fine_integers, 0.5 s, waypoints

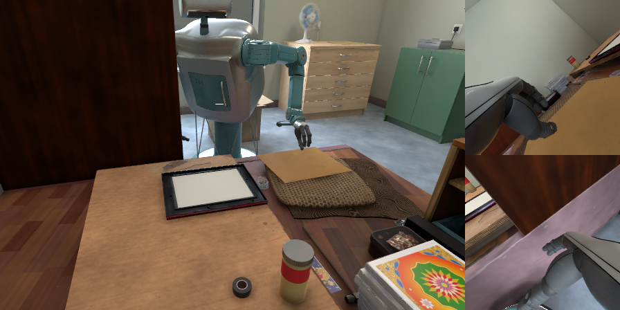R 308 -102 30, -20 81 -54, 91 -4 -40, 96, tips 15 -12 123, 21 106 124, 4 106 125. L 162 472 109, 54 37 -76, -62 -44 -65, 33, tips 15 -23 124, 21 -71 125, 4 -72 125. Camera 1338 709 616, -80 -41 -44, -46 89 2
30821,-10195,3031,-17287,-13372,-4752,9600,1502,-1200,12308,2122,10561,12426,404,10631,12533,16165,47245,10867,-21985,11456,-4282,3325,1517,-2326,12443,2118,-7110,12522,402,-7190,12519

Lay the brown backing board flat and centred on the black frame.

30818,-10192,3037,-17289,-13372,-4752,9600,1500,-1198,12309,2123,10560,12426,403,10630,12534,7686,40621,8958,-20590,12574,-5312,3031,1524,-2497,12445,2104,-6883,12522,404,-6984,12516
